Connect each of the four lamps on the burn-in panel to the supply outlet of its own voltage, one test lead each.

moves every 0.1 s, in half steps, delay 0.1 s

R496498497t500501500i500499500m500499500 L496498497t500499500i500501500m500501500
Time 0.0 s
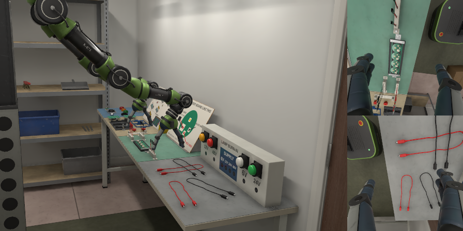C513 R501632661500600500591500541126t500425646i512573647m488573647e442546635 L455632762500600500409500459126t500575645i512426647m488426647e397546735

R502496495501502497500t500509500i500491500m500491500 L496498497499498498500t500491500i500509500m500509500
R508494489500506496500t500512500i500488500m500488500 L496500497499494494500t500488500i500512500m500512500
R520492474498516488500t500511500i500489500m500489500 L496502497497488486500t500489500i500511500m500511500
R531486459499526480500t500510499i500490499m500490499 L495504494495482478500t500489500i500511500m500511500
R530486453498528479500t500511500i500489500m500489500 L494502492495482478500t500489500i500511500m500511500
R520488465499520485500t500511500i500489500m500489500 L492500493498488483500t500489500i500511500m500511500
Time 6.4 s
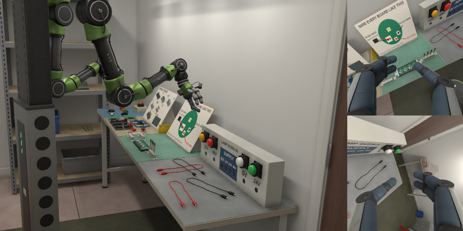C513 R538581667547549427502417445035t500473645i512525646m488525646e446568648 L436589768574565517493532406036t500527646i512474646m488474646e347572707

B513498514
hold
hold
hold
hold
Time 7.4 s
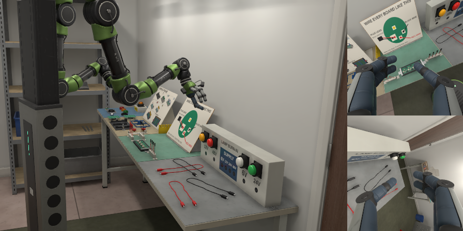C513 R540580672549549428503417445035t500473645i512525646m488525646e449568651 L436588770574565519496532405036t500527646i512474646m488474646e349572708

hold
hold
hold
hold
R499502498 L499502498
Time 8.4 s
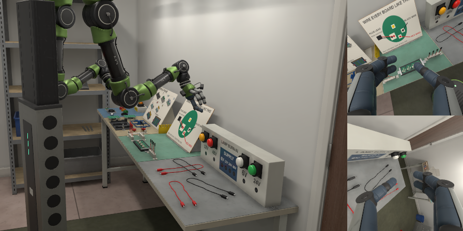C513 R539587672550549428503417445035t500473645i512525646m488525646e449573651 L436595770574565519496532405036t500527646i512474646m488474646e349577708

R500566500e499556498 L500566500e499554498
R497562499e499554498 L497562499e499554498
R497558499e500554500 L497556499e500554500
R497554499e500554500 L497554499e501554502
R499552498e501554502 L499552498e501554502
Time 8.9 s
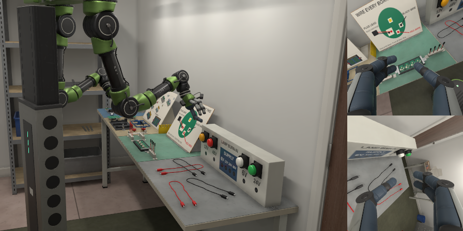C513 R539598672549549428503417445035t500473645i512525646m488525646e449584651 L436606770574565519496532405036t500527646i512474646m488474646e349588707

R499552498e501554502 L499552498e501554502
R499550498e501554502 L499552498e501554502
R499552498e501554502 L499552498e501554502
R497550499e501554502 L497552499e501554502
R497552499e501554502 L497552499e501554502
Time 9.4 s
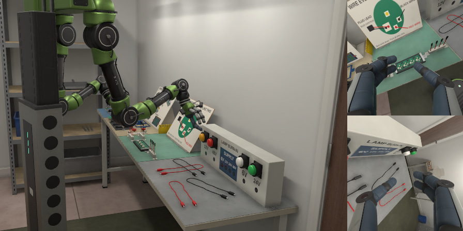C513 R539609672550549428503417445035t500473645i512525646m488525646e449595651 L436617770574565519496532405036t500527646i512474646m488474646e349599707

R497552499e501554502 L497554499e501554502
R499554498e501554502 L499554498e501554502
R499552498e501554502 L499552498e501554502
R499552498e501554502 L499552498e501554502
R499552498e501554502 L499552498e501554502
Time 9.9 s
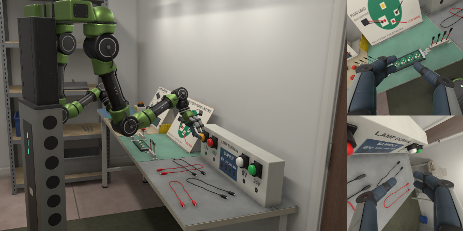C513 R539620672550549428503417445035t500473645i512525646m488525646e449606651 L436628770574565519496532405036t500527646i512474646m488474646e349610707

R497552499e501554502 L499552498e501554502
R497550499e501554502 L497550499e501554502
R497548499e503554501 L497546499e502554504
R499540498e504552503 L497540499e503556505
R499528498e504540503 L499528498e503544505
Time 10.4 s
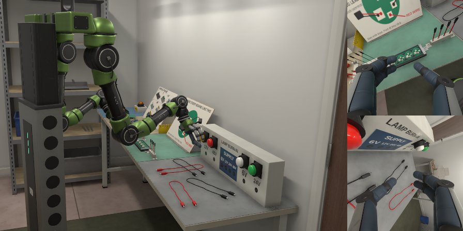C513 R539631672550549428503417445035t500473645i512525646m488525646e449617651 L435639770574565519496532405036t500527646i512474646m488474646e349621708

R499516498 L499516498
hold
hold
hold
hold
R500504500503504496500
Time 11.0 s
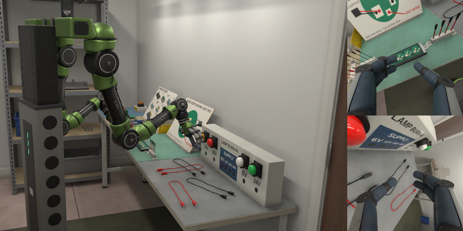C513 R539633672550549428503417445035t500473645i512525646m488525646e449620651 L436641770574565519496532405036t500527646i512474646m488474646e349624708

R501510502505508493500
R502524504511514486500
R505536509519520479500
R506552515527528470500
R507562521537534463500
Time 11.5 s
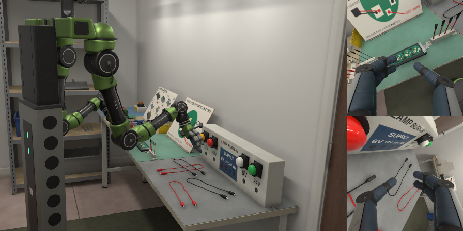C513 R540638673547550427488422438035t500473645i512525646m488525646e448621651 L436641770574565519496532405036t500527646i512474646m488474646e349624708

R506572524542538460500
R507576526546538458500
R507574521545536461500
R506566520541532466500
R506556512535526473500
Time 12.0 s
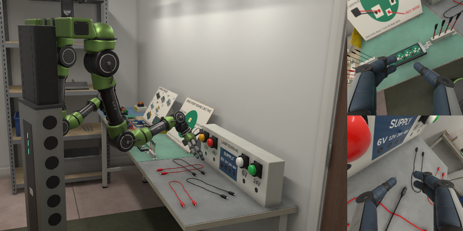C513 R542653678543559432452451427035t500473645i512525646m488525646e444622648 L436641770574565519496532405036t500527646i512474646m488474646e349624708

R506548508529518478500
R505538502522512486500
R504528498513506491500
R501516497
R501508497
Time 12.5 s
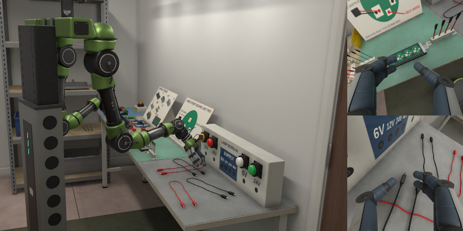C513 R543661679543564437441467427035t500473645i512525646m488525646e442623646 L436641770574565519496532405036t500527646i512474646m488474646e349624708

hold
hold
hold
R500506496t500504500i500496500m500496500
R503512492t500505500
R505522488t500505500i500496500m500496500
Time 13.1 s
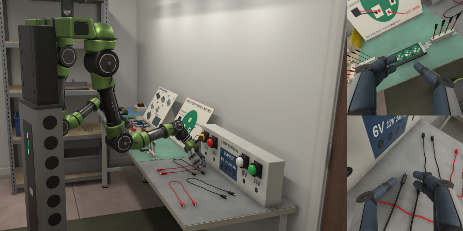C513 R544662679543564437441467426029t500477645i512522646m488522646e442623646 L436641770574565519496532405036t500527646i512474646m488474646e349624708

R509526486t500505500i500496500m500496500
R510528488t500505500i500496500m500496500
R508528489i500496500m500496500
R505522493t500505498i500496499m500496499
R502518495t500501500i500498500m500498500
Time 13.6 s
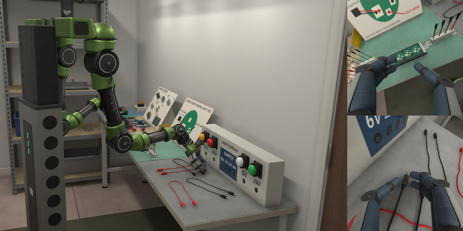C513 R545668677543564437441467427018t500482645i512517646m488517646e443623646 L436641770574565519496532405036t500527646i512474646m488474646e349624708

Rt500505498i500497499m500497499
Rt500508497i500494498m500494498
Rt500510497i500493498m500493498
Rt500499502i500499501m500499501
Rt500493503i500500502m500504502
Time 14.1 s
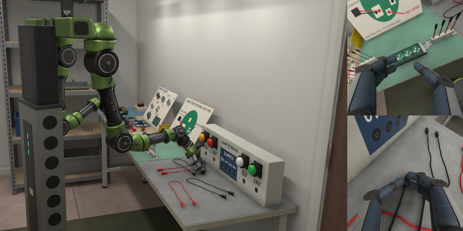C513 R545669677543564437441468426007t500489644i512512645m488514645e443623646 L435641770574565519496532405036t500527646i512474646m488474646e349624708

Ri500499502
Ri500497501m500503501
Ri500495500
Ri500495500
Ri500495500
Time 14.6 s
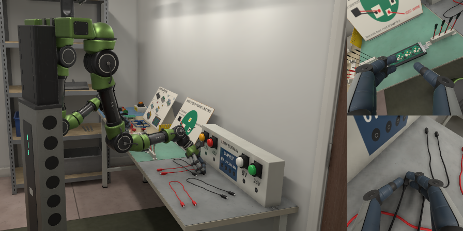C513 R545669677543564437441468426008t500488644i512508647m488517647e443623646 L435641770574565519496532405036t500527646i512474646m488474646e349624708

Rt500499501i500498499m500497499
Rt500508497i500492496m500490497
Rt500516493i500486493m500483494
Rt500518491i500486493m500483493
Ri500489494m500482492
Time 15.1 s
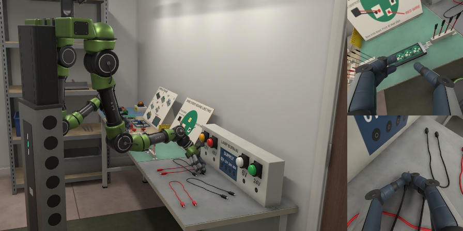C513 R545669677543564437441467426000t500494642i512500643m488514646e443623646 L435641770574565519496532405036t500527646i512474646m488474646e349624708

Rt500513494m500481492
hold
hold
R499490498
R498480501501496502500
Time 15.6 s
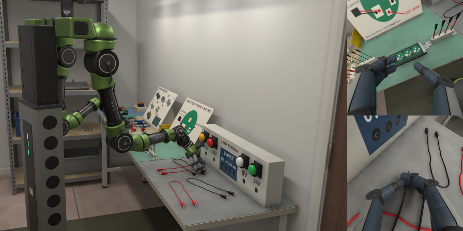C513 R545669677543564437441467426000t500494642i512499643m488514646e443623646 L435641770574565519496532405036t500527646i512474646m488474646e349624708

R498470505501484502500t500511495i500492496m500482493
R497466511501468502500t500505498i500496499m500487495
R495468516500450504500t500501500i500499500m500490497
R498468521500436504500
R499472525501428506500t500504499
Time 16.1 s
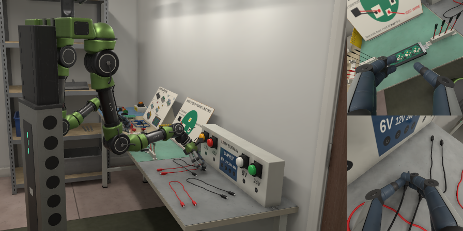C513 R545662680558566451465466413000t500491643i512500644m488513646e438624642 L435641770574565519496532405036t500527646i512474646m488474646e349624708

R502474526501424506500t500506498i500497499m500490496
R505476527505424504500t500509496i500496498m500489495
R505476527505422502500t500511495i500494497m500487494
R507478526508422498500t500512494i500492496m500485494
R505482527509424495500t500514493i500491495m500483492
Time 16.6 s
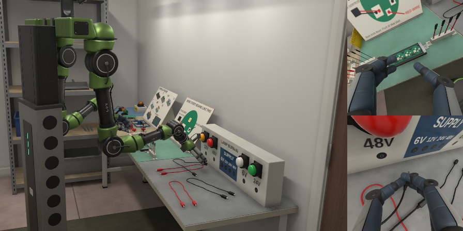C513 R547658686572568485511468406000t500492643i512499644m488513646e433625637 L436641770574565519496532405036t500527646i512474646m488474646e349624708

R507484526510430493500t500516492i500490495m500481492
R506486524507436492500t500515492i500490494
R507488521507446492500t500515492m500481491
R507492519505456493500t500510495i500494497m500484493
R509496513504470495500t500504499i500499500m500489496
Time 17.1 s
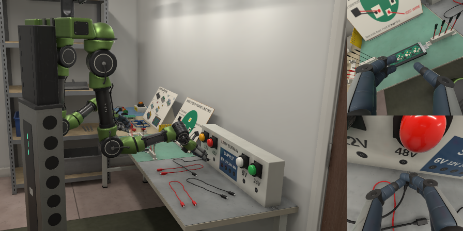C513 R548656691574564520548471417000t500493643i512498643m488513646e435625636 L436641770574565519496532405036t500527646i512474646m488474646e349624708

R509498509501480497500t500503499
R507500505m500490496
Rt500505498
hold
hold
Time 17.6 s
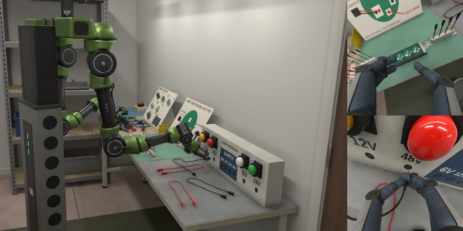C513 R550656693573563527555470422000t500491643i512499644m488513646e437624636 L436641770574565519496532405036t500527646i512474646m488474646e349624708

hold
R504502503502494499500
R510506506502490499500
R515508508502488499500
R517506507501490497500
R514502506
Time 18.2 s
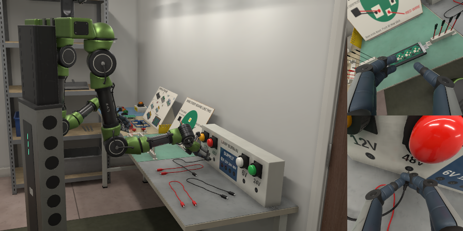C513 R552657694571563531559471425000t500491644i512499644m488513646e440624637 L436641770574565519496532405036t500527646i512474646m488474646e349624708

R513500507
R512498505
R512498505
R511498503
R509498504t500508497i500496498m500489496
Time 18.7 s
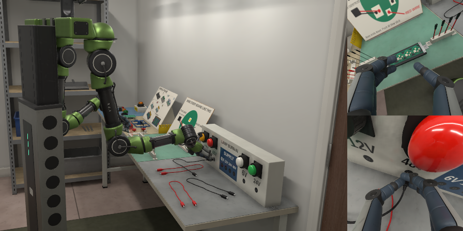C513 R554657695571562532560470425000t500491644i512499644m488512646e443623638 L435641770574565519496532405036t500527646i512474646m488474646e349624708

Rt500510496i500495497m500487495
Rt500513494i500493496m500486494
Rt500515493i500492496m500484494
Rt500517492i500491495m500483493
Rt500517491i500490494m500482492
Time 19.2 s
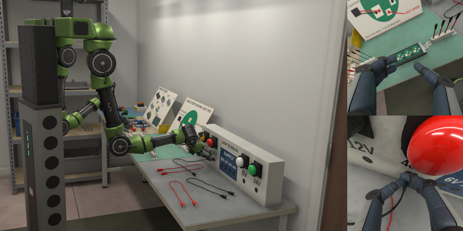C513 R555657695571562532560470425000t500492643i512497643m488512646e443623638 L436641770574565519496532405036t500527646i512474646m488474646e349624708

hold
R505500502
R511500503
R516500505
R520500508
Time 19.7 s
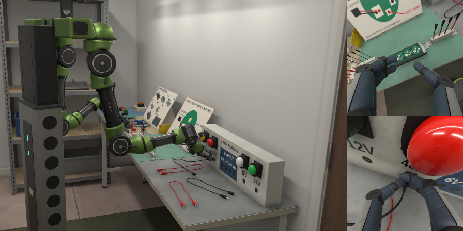C513 R555658695571563532560470425000t500493643i512497643m488512646e444623638 L435641770574565519496532405036t500527646i512474646m488474646e349624708

R520498508
hold
R514500506
R512498505
hold
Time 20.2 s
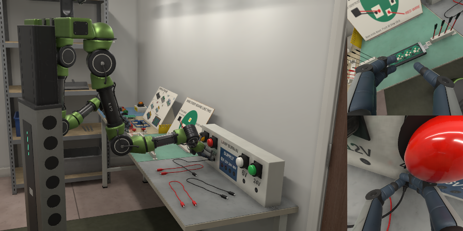C513 R556658696571563532560470425000t500492643i512497643m488512645e445623639 L435641770574564519496532405036t500527646i512474646m488474646e349624708

hold
R504498503t500512494i500493496m500486495
R498498501500500500500t500504499i500498499m500495499
R496500500t500499500i500501500m500501500
R493500499t500498500i500502500m500502500
R493498499t500497500i500503500m500503500
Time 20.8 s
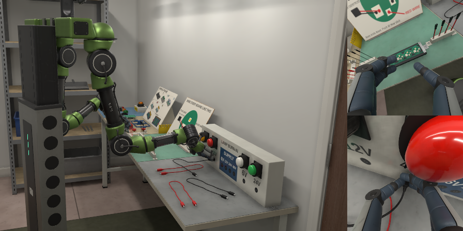C513 R556658696571563532560470425000t500491643i512499643m488515646e445623639 L436641770574565519496532405036t500527646i512474646m488474646e349624708

R489496497t500500499i500500499m500499500
R483492493t500496500i500506500m500503499 L497498499
R474488489t500492501i500517502m500507499
R462484483498510501500t500491502i500518503m500509500
R454480476497522504500i500514503m500506501
